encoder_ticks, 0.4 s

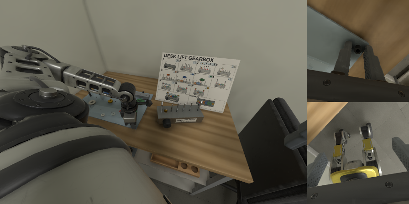R joints 110 34 -71 118 -60 107 -88, 300 -100 324, 0 0 -100, 0 -100 0, 110. L joints 60 95 -90 136 -110 68 3, 245 347 23, 0 0 -100, -67 -74 0, 22. Torso joints 440. Base. Head 45 43. Camera 99 59 469, 52 52 -68, 71 -71 0
3301,2434,1237,3391,1366,3264,1042,110,2726,3128,1028,3591,791,2818,2078,22,440,0,0,2048,2561,2536

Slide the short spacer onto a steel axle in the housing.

3301,2434,1237,3391,1366,3264,1042,110,2725,3129,1028,3592,790,2817,2079,0,440,0,0,2048,2559,2537
